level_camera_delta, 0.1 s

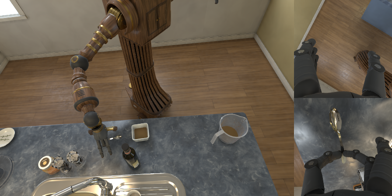R -334 956 419, 3 100 -4, 15 -4 -99, 2, tips 0 -12 128, 23 84 142, 0 7 131, -23 92 138. L 451 586 1206, 27 90 -34, -88 9 -47, 126, tips 0 76 145, 23 -74 147, 0 -74 147, -23 -74 147. Camera 1022, -8 80 59, 99 10 0

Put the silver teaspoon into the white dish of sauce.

R520479504498484509498t500503499i500500500m500494496 L498499502500500500500i500500500m500500500r500500500
